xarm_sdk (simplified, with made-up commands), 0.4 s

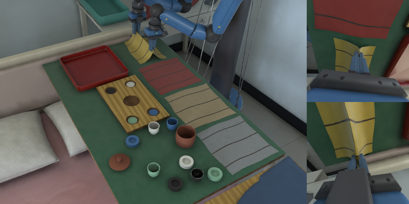R 422 -229 73, 11 0 -99, 99 -1 11, 12. L 424 -24 73, 12 0 -99, 99 -1 12, 3. Base. Camera 1183 1352 1097, -36 -64 -67, -88 48 2
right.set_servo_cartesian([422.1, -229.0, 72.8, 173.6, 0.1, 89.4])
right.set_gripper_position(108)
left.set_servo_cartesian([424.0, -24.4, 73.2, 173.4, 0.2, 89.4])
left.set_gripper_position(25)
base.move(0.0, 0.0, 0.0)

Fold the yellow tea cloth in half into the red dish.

right.set_servo_cartesian([431.0, -227.9, 112.1, 165.0, 0.0, 89.4])
right.set_gripper_position(55)
left.set_servo_cartesian([432.0, -24.4, 112.5, 164.8, 0.1, 89.3])
left.set_gripper_position(40)
base.move(-0.1, 0.0, 0.0)
